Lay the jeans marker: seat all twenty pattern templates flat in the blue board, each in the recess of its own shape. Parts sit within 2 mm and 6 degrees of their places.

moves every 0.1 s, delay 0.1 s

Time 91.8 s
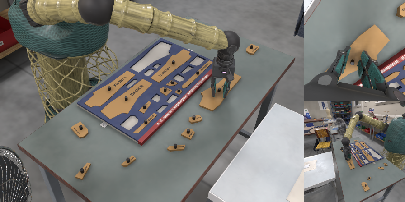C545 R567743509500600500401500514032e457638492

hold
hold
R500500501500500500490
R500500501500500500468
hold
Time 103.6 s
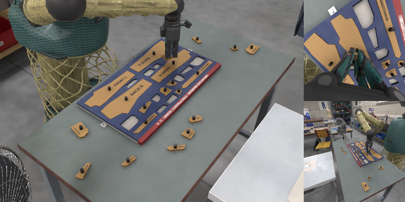C545 R519732554500600500502500400011e434629481

R485500438500538501500e458498484
R486499438500539501500e459498486
R486499439499539500500e460500488
R486500440499538500500e463500490
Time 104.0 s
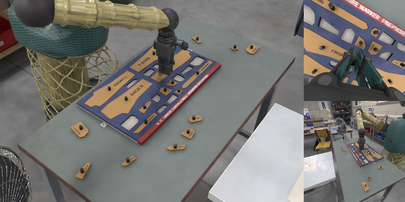C545 R512732527500600501446501416011e415628473

R487501446499534501500e470501492
R489503454499529501500e477502494
R493509467499521500500e487503496
R496513479499514500500e495505496
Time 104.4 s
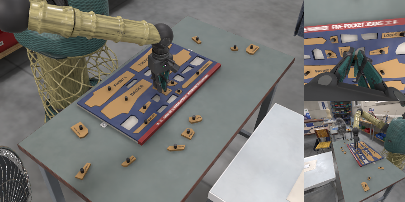C545 R506732503500600501411501454011e400629469

R498513489
R500510497499502500500
hold
hold
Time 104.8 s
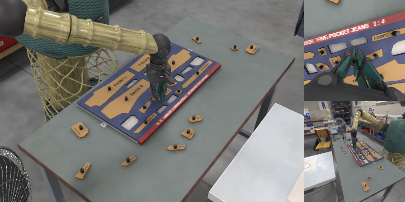C545 R505738497500600500406500466010e399631468

R500500500
R500500500
hold
R500500501
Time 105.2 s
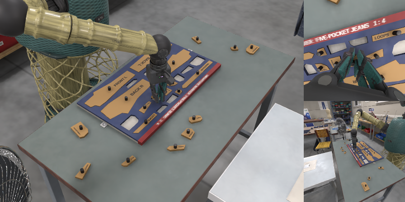C545 R505738497500600500406500466010e399631468

R500502501
R500502501
R500501501
R500501501
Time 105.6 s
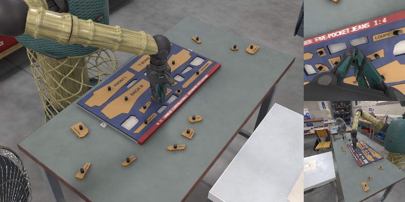C545 R505739497500600500406500466010e400631468

R500502500
R500504500
R500505500
R500505501
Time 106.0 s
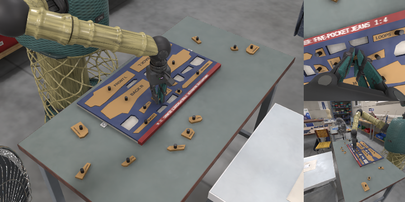C545 R505740497500600500406500466010e400631468

R501504501
hold
hold
R500500500500500500510
